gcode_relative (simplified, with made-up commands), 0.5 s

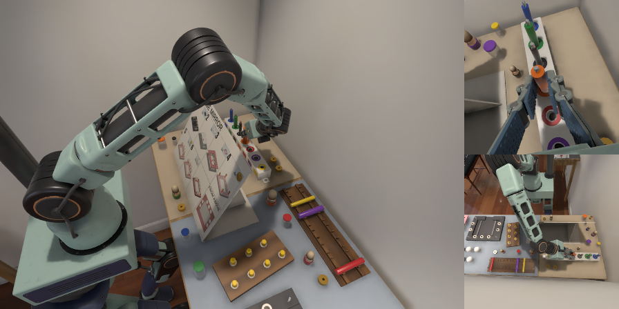R 556 278 94, 0 71 -71, 100 0 0, 18. Base. Camera 226 -401 714, 26 67 -70, 93 -37 0

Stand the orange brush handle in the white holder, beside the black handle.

G91 G1 X0.1 Y-0.2 Z-12.2 A0.0 B0.0 C0.0 S10.6
